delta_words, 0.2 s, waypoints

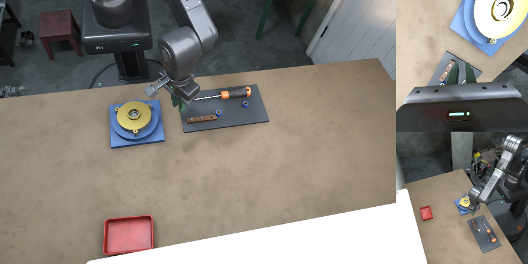R -19 672 449, 0 100 0, -75 0 67, 15. Base. Camera 750, 5 88 47, 100 -6 0

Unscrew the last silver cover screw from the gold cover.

R left 27 up 6 away 3 cw 28 B500500500
